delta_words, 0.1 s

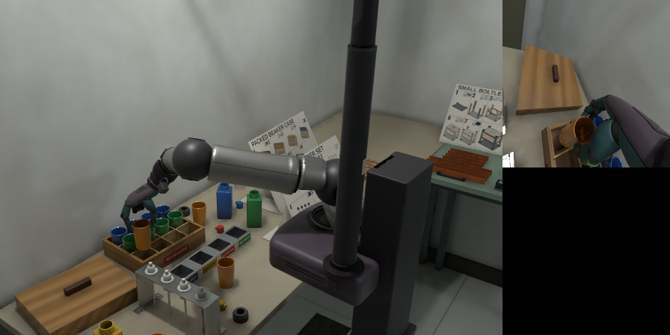R -342 858 1395, 0 100 2, -100 0 -9, 46, tips 15 15 125, 24 75 125, 6 76 126, -10 43 56, -22 42 51. Base. Camera 1026, 0 43 90, 100 0 0

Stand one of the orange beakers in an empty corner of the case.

R right 1 down 40 tipaway 1 close 15t501518498i499492498m501491498r500500500l501499501 B500500500
